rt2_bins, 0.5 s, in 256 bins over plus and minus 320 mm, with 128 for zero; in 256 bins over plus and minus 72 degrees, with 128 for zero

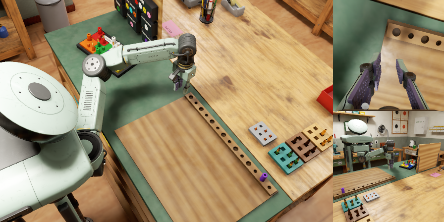R 715 136 1013, 0 1 -100, 28 -96 -1, 29. Base. Camera 163 -593 2079, 33 49 -81, 86 -50 4

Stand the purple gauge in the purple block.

0 138 71 128 127 128 126 188 128 128 128
